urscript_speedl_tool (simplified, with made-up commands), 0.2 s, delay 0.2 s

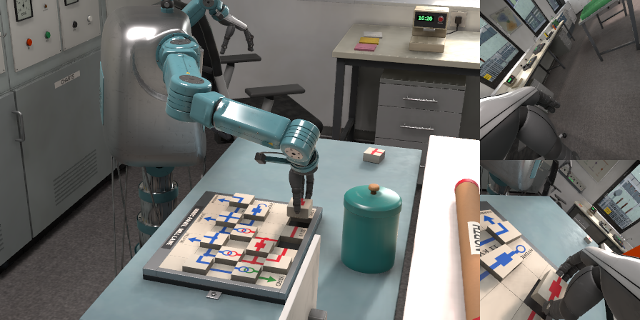R 146 711 1435, 0 100 1, 30 -1 95, 44, tips 15 17 124, 21 76 125, 4 77 125. L -6 608 2481, 0 100 0, -88 0 -47, 96, tips 15 12 123, 21 -106 124, 4 -106 125. Base. Camera 789, 0 39 92, 100 -1 0

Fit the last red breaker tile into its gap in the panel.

right: speedl(in_tool([-0.003, 0.000, 0.031, 0.00, 0.00, 0.00]), a=5)
right: rq_move(177)
right: set_thumb([0.000, 0.000, 0.000])
right: set_index([0.000, 0.000, 0.000])
right: set_middle([0.000, 0.000, 0.000])
left: speedl(in_tool([0.000, 0.000, 0.000, 0.00, 0.00, 0.00]), a=5)
left: rq_move(0)
left: set_thumb([0.000, 0.000, 0.000])
left: set_index([0.000, 0.000, 0.000])
left: set_middle([0.000, 0.000, 0.000])
set_base([0.000, 0.000, 0.00])
